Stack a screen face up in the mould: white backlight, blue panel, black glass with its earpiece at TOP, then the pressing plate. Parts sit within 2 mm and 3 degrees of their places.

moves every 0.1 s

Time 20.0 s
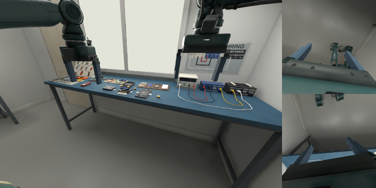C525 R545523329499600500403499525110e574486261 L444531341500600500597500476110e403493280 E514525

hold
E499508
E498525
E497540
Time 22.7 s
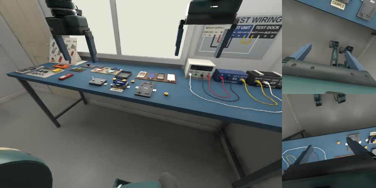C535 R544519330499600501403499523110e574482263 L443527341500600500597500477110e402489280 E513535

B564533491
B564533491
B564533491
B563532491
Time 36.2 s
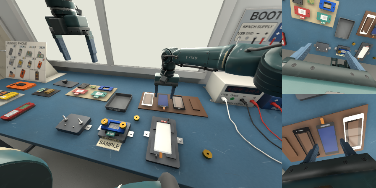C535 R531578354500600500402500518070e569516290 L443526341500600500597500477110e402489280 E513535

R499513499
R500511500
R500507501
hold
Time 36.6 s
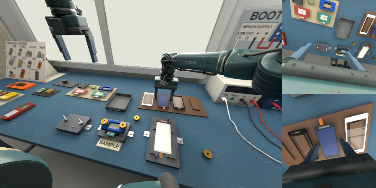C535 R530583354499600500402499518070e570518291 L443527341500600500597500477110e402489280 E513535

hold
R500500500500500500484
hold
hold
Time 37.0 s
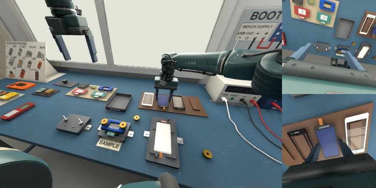C535 R530583354499600500402499518061e570518291 L443526341500600500597500477110e402489280 E513535

hold
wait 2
R500495499
R500489497
R499481491
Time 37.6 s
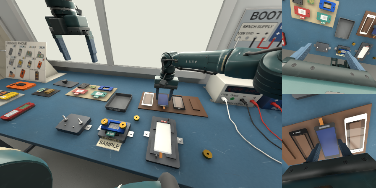C535 R530581354499600500402499518057e570517290 L443527341500600500597500477110e402489280 E513535

R497477482
R495476470
R492479460500501500500e517470481
R491484454e517471479
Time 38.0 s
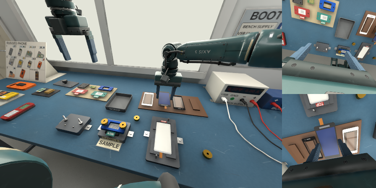C535 R528572342500600501402499519057e576507284 L443527341500600500597500477110e402489280 E513535

R491490451499502500500e516476479
R491496450e515481481
R490500450499501501500e513483482
R490506450500501501500
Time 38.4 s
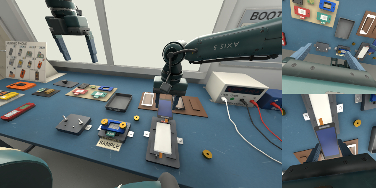C535 R525569323500600501402500520057e583497275 L443527341500600500597500477110e402489280 E513535

R491512452
R493517460499501500500
R494519469e499496497
R496520480e496498500
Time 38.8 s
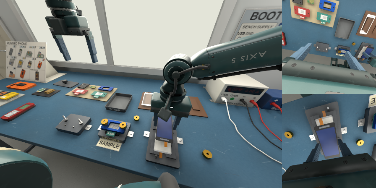C535 R521576303499600501402499522057e584494272 L443527341500600500597500477110e402489280 E513535

R498518489
R499513495
R500508498
R500504500
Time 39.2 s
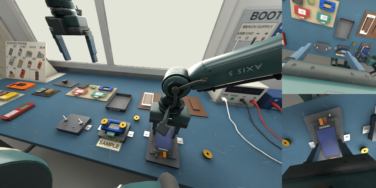C535 R520582300499600501402499522057e583495273 L443527341500600500597500477110e402489280 E513535

hold
hold
R500500500
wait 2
R500501500
R500503500
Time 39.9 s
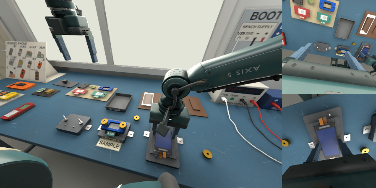C535 R520583300499600501402499522057e583495273 L443527341500600500597500477110e402489280 E513535

R500503500
R500502500
R500502500
R500502500
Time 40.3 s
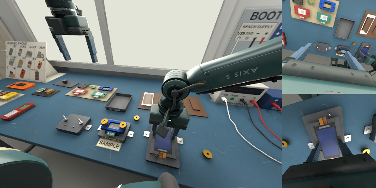C535 R520584300499600501402499522057e583496274 L443527341500600500597500477110e402489280 E513535

hold
hold
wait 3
R500501500500500500513
hold
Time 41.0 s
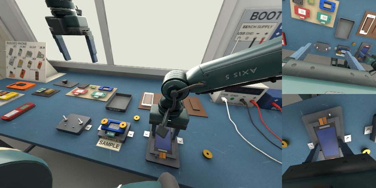C535 R520584300500600501402499522061e583496274 L443527341500600500597500477110e402489280 E513535

hold
hold
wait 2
R500495500
R501489502
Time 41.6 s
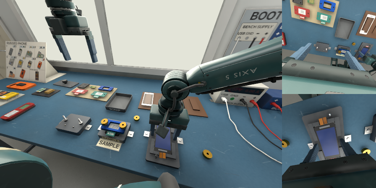C535 R520583300499600501402499522070e583495273 L443527341500600500597500477110e402489280 E513535

R505482508
R510477516
R516477527e510500495
R521480535e509503498
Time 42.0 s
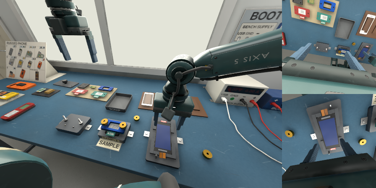C535 R524574307499600501402499522070e587495271 L443527341500600500597500477110e402489280 E513535

R524485540500499500500e507508503
R525489542e505511507
R526494543500499499500e502513510
R527498543e498514512
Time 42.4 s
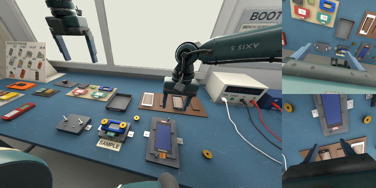C535 R534569322499600500402499521070e589500274 L443527341500600500597500477110e402489280 E513535

R526503543500499499500e496516513
R525506542e494517515
R522509537
R519512531
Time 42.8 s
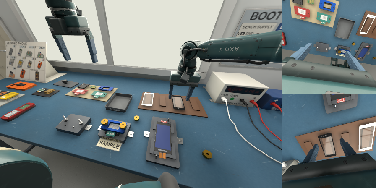C535 R546571342500600500402500520070e587507280 L443527341500600500597500477110e402489280 E513535

R513514522
R508514514
R504510507
R501507503
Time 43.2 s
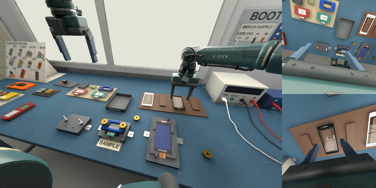C535 R550577349500600500402500520070e586512283 L443527341500600500597500477110e402489280 E513535

R500504501
hold
hold
hold
hold
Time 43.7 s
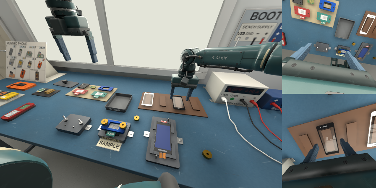C535 R550578349500600500402500520070e586513284 L443527341500600500597500477110e402489280 E513535

R500503500500499500500
R500507501
R500511501501499500500
R500513501
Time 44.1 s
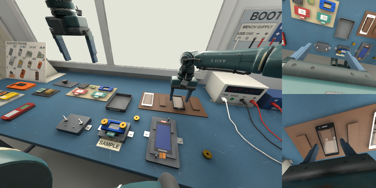C535 R550581350500600501402500518070e586514284 L443527341500600500597500477110e402489280 E513535

R501511500
R500507500
R500503500
hold
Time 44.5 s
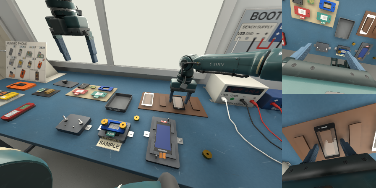C535 R550584350500600501402500519070e586516285 L443527341500600500597500477110e402489280 E513535

R500500500500500500484
hold
hold
hold
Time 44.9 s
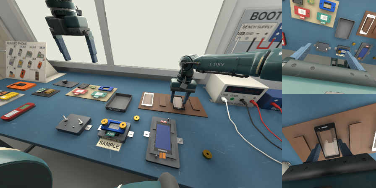C535 R550584350500600501402500519057e586516285 L443527341500600500597500477110e402489280 E513535

hold
hold
R500494499
R498488497
R494480490500502500500
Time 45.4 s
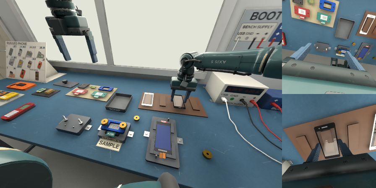C535 R550581349500600501402500519057e586514284 L443527341500600500597500477110e402489280 E513535

R489475482500507500500e501478489
R487476478500524500500e499474486
R486483477500540500500e497476487
R487490478499548501500e495478488
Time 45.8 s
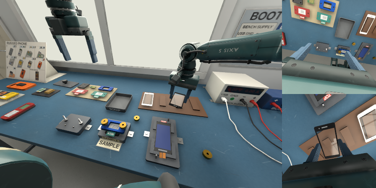C535 R544572339500600501418500557057e586504279 L443527341500600500597500477110e402489280 E513535

R488492479500550501500
R489494480500551500500
R488495480500551500500
R488497481499551500500e495487491
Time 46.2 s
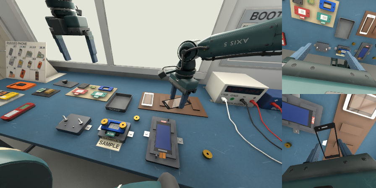C535 R539569331500600501480499598057e583495273 L443527341500600500597500477110e402489280 E513535

R488497480500551500500e496488491
R488498480500551500500e497489491
R488498480500551501500
R488500480500551501500e495488490
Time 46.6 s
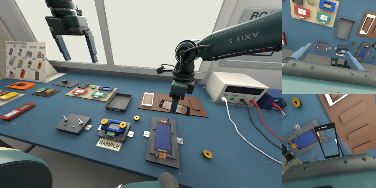C535 R534569322500600500553500585057e581490269 L443527341500600500597500477110e402489280 E513535

R488501480500551500500e492487489
R487502480500551500500e491488490
R487502480500551500500e490488490
R488504479500551500500e492490491
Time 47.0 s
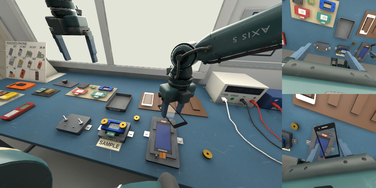C535 R528569313500600500597500525057e577485265 L443527341500600500597500477110e402489280 E513535

R487507478500548501500e493492492
R485512475500535501500e493494495
R484517473500521500500e488494497
R487520478500510500500e487497501
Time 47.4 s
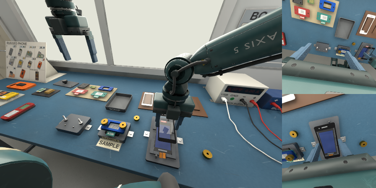C535 R523575303499600501598501481057e573482262 L443527341500600500597500477110e402489280 E513535

R491519487e490500504
R496515494e494502505
R499510498500500500500e496502504
Re499501502
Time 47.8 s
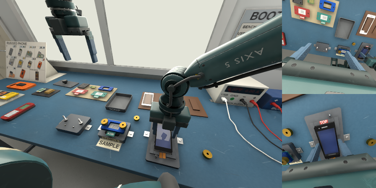C535 R520581300499600501598501478057e570482264 L443527341500600500597500477110e402489280 E513535

hold
hold
R500500500
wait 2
R500504500
R500507500
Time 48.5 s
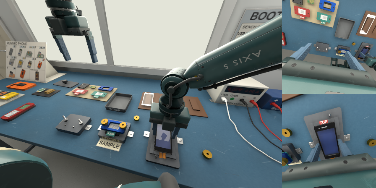C535 R520583300499600501598501478057e570482264 L443527341500600500597500477110e402489280 E513535

R500506500
hold
R500501500
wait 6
R500501500500500500513
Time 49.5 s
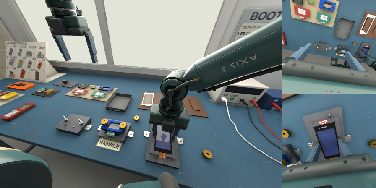C535 R520584300499600501598501478057e569483265 L443527341500600500597500477110e402489280 E513535

hold
hold
hold
R500496500
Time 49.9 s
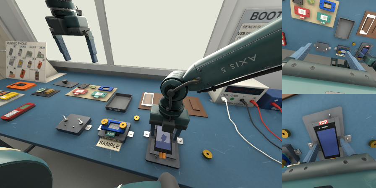C535 R520584300499600501598501478070e569483265 L443527341500600500597500477110e402489280 E513535

R500491500
R500481500
R500469500
R500460500
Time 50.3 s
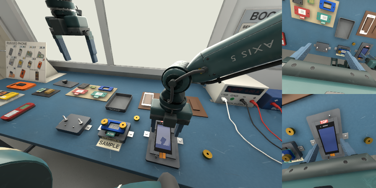C535 R520576300499600501598501478070e572481262 L443527341500600500597500477110e402489280 E513535

R500456501
R500460501
R500469500e510499493
R500479500e509503499
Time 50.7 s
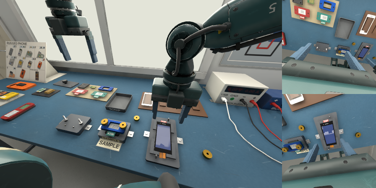C535 R520559300499600501598501478070e577478256 L443527341500600500597500477110e402489280 E513535

R500487500e505502500
R500493500e501500499
Re500499500
hold
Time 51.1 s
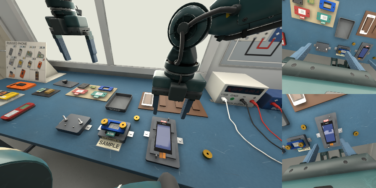C535 R520555300499600501598501478070e578479255 L443527341500600500597500477110e402489280 E513535

hold
hold
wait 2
B500502500
B500504501
